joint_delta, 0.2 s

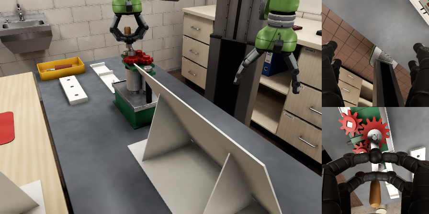R joints -11 1 75 42 107 163 154, 537 -111 1108, 0 0 -100, 80 -59 0, 16, tips 19 -15 130, 18 17 131, -18 5 130, -18 -5 131. L joints 20 -20 80 56 114 155 -158, 456 337 1059, 0 0 -100, 32 -95 0, 126, tips 18 74 147, 18 -74 147, -18 -74 147, -18 74 147. Torso joints 837. Base. Camera 1094 508 1345, -65 -56 -52, -65 76 -1

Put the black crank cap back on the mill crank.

R498498497507497500499485t500515491i500477486m500478484r500523483 L500500501499499500500500 B500500500
